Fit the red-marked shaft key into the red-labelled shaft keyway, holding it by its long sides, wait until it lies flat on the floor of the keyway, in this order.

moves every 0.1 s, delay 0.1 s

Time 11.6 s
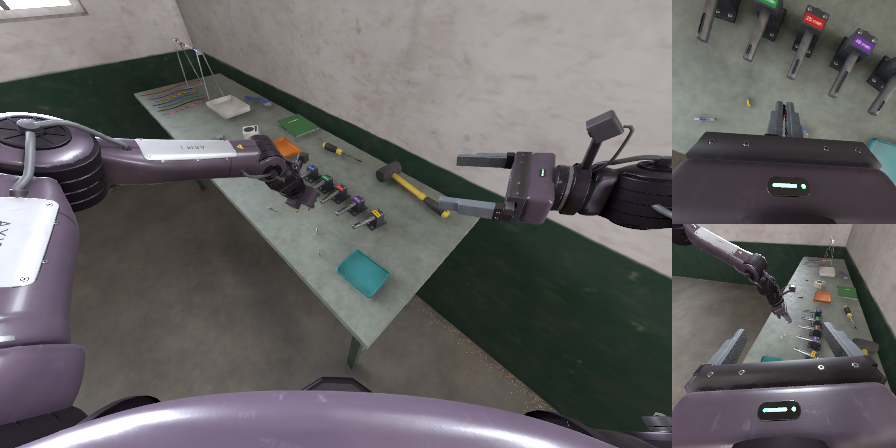C550 R550563328419529550550491586110e623586233 L480632383524588541586500449004e415539304

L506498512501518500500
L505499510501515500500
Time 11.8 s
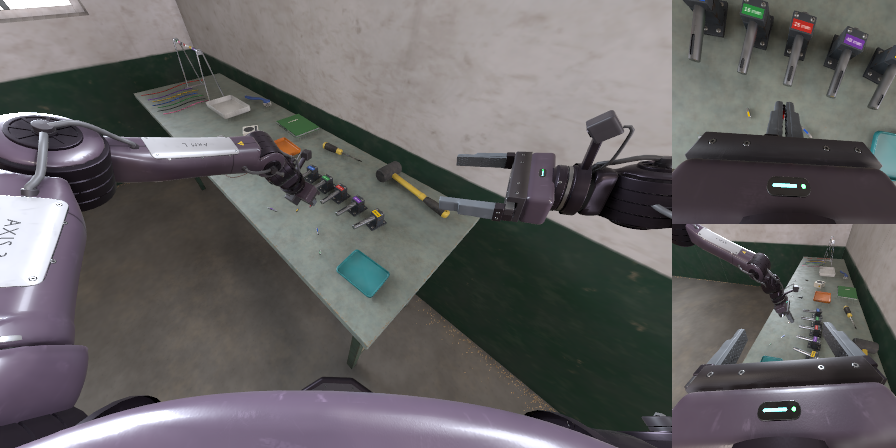C550 R550563328419529550550491586110e623586233 L481632386530588537578500437004e417539305

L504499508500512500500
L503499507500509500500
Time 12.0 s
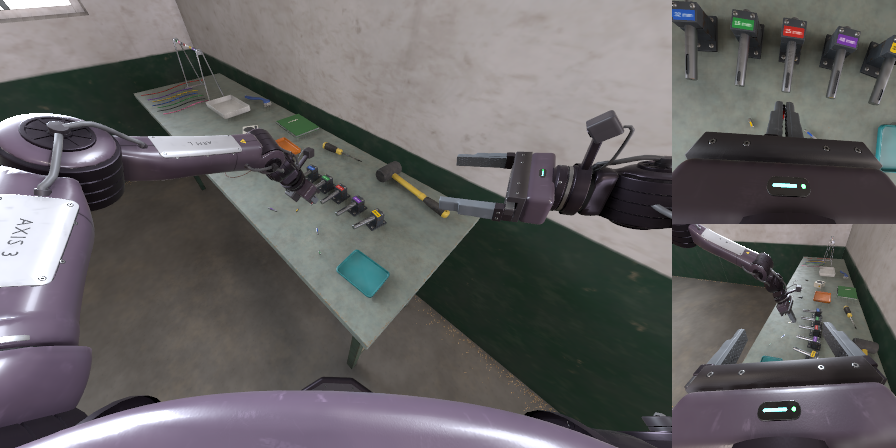C550 R550563328419529550550491586110e623586233 L482632388533588534571500429004e419540306

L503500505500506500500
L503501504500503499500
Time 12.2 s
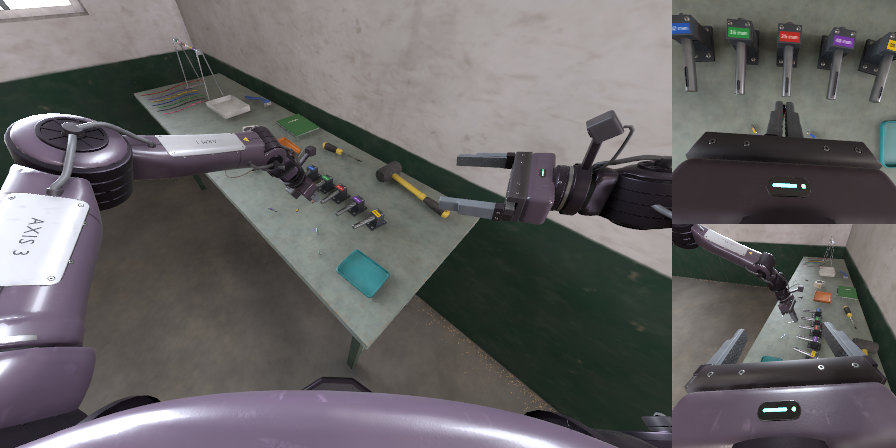C550 R550563328419529550550491586110e623586233 L483632389535588532567500426004e422541306

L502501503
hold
